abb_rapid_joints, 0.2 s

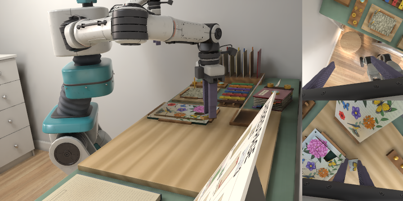R joints 100 60 -107 100 -87 81 34, 464 -328 870, 0 0 -100, 10 -100 0, 32. L joints 111 69 -84 113 -72 111 -132, 370 328 1054, 0 0 -100, 0 -100 0, 128. Torso joints 328. Base. Camera 208 -1203 1203, 7 95 -30, 99 -9 -7
T_ROB_R: MoveAbsJ [99.9,59.6,-107.2,99.8,-86.6,80.7,33.7], vmax, fine, tool0;
T_ROB_R: g_MoveTo 31.9;
T_ROB_L: MoveAbsJ [111.3,69.1,-83.8,113.5,-71.7,110.5,-131.8], vmax, fine, tool0;
T_ROB_L: g_MoveTo 128.0;
Set_torso [327.7];
Set_base [0.0,0.0,0.0];

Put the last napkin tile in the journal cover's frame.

T_ROB_R: MoveAbsJ [100.8,55.4,-108.7,102.0,-86.1,79.3,62.8], vmax, fine, tool0;
T_ROB_R: g_MoveTo 22.3;
T_ROB_L: MoveAbsJ [111.1,69.2,-83.9,113.6,-71.9,110.2,-131.9], vmax, fine, tool0;
Set_torso [329.7];
Set_base [-0.2,0.0,0.0];
